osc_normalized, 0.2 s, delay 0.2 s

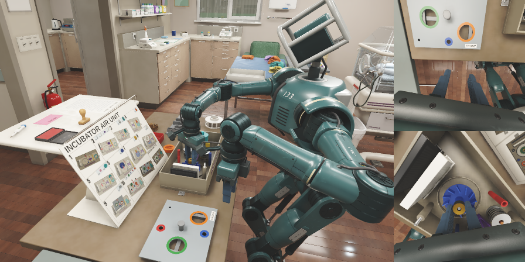R 468 100 69, 0 0 -100, 75 -66 0, 24. L 327 390 156, 0 -1 -100, -33 -94 1, 37. Base. Camera 377 952 630, 7 -89 -45, -100 -9 2

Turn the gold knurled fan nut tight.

[0.002, 0.005, -0.001, 0.000, 0.000, -0.607, 1.00, 0.000, 0.000, 0.000, 0.000, 0.000, 0.000, 0.33, 0.000, 0.000, 0.000]
